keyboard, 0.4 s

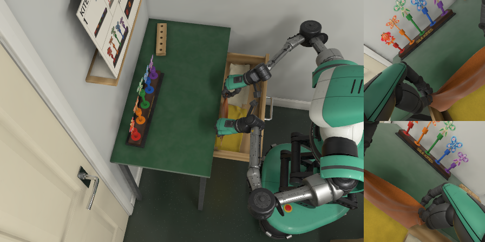R 190 1468 866, -12 99 -1, -99 -12 9, 0, tips 20 48 120, 22 62 124, 5 38 120, -10 43 56, -22 42 51. L 144 1466 681, -12 99 5, 96 13 -26, 0, tips 15 -31 124, 24 -45 124, 7 -45 125, -10 -43 56, -22 -42 51. Base. Camera 2293, -2 89 45, 100 2 0

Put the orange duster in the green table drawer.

R> a1 f15 w1 j1 L> a1 f14 w1
